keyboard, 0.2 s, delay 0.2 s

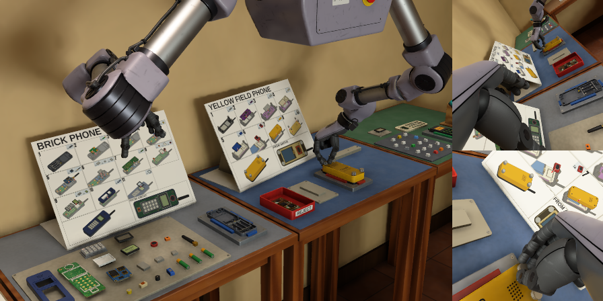R 311 710 1713, 1 100 -1, -94 1 35, 6, tips 14 36 124, 21 58 125, 5 55 125, -12 41 57, -27 39 52. L -222 479 1300, 14 98 11, -64 17 -75, 96, tips 15 12 123, 26 -105 124, 5 -106 125, -16 -106 122, -40 -102 103. Base. Camera 767, -1 36 93, 100 3 0

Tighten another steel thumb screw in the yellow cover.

R> a1 f1 w1 e18 x6
